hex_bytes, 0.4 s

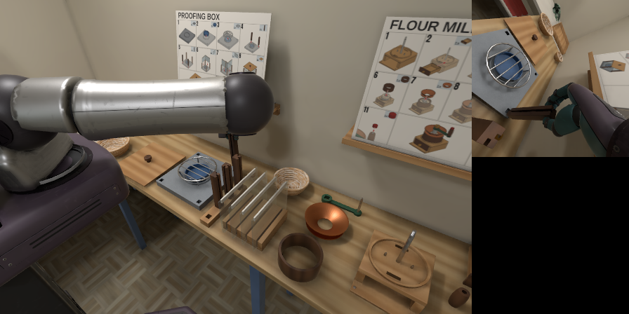R -44 506 827, 26 90 34, -80 0 60, 18, tips 14 32 124, 23 64 125, 6 65 125, -10 43 56, -22 41 51. Base. Camera 702, -4 59 81, 100 6 0

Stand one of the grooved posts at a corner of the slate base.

80B7FF812800800800F7D800800800800800800800800800800800800800800800800800800
